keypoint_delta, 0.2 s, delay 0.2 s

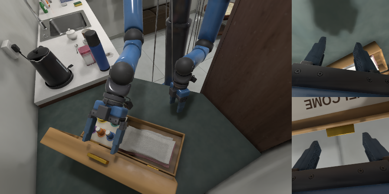R -173 398 130, -33 50 -80, 92 0 -38, 92. L 106 597 379, -10 97 -24, 40 -19 -90, 61. Base. Camera 673, -7 80 60, 100 9 0

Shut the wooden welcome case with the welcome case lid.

R491514477527500488471500511 L500500500 B500500500
